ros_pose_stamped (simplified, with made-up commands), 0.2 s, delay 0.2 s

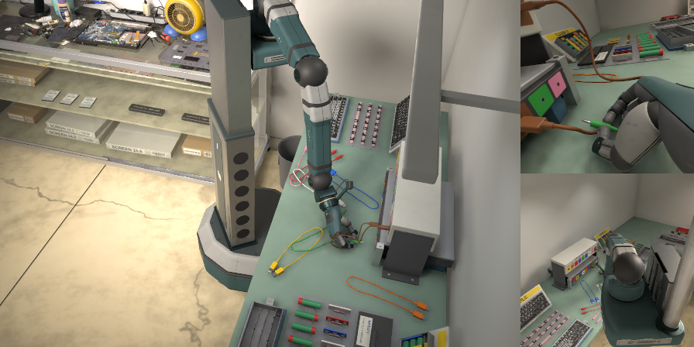R 117 -665 0, 56 -55 -62, -70 -72 1, 0, tips 18 35 107, 19 54 108, 6 45 63. Base. Camera -495 -1496 1255, 24 68 -69, 95 -33 0
pose: {position: {x: 0.1170, y: -0.6651, z: 0.0001}, orientation: {x: 0.834, y: -0.337, z: 0.402, w: 0.167}}
gripper: {position: 0.0000}
thumb: {thumb_x: 0.0182, thumb_y: 0.0347, thumb_z: 0.1066}
index: {index_x: 0.0188, index_y: 0.0537, index_z: 0.1082}
middle: {middle_x: 0.0062, middle_y: 0.0447, middle_z: 0.0629}
base: {forward: 0.0000, left: 0.0000, turn_left: 0.000}

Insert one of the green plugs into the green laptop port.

pose: {position: {x: 0.1175, y: -0.6641, z: 0.0084}, orientation: {x: 0.842, y: -0.341, z: 0.390, w: 0.150}}
thumb: {thumb_x: 0.0192, thumb_y: 0.0462, thumb_z: 0.1006}
index: {index_x: 0.0208, index_y: 0.0437, index_z: 0.1022}
middle: {middle_x: 0.0062, middle_y: 0.0448, middle_z: 0.0628}
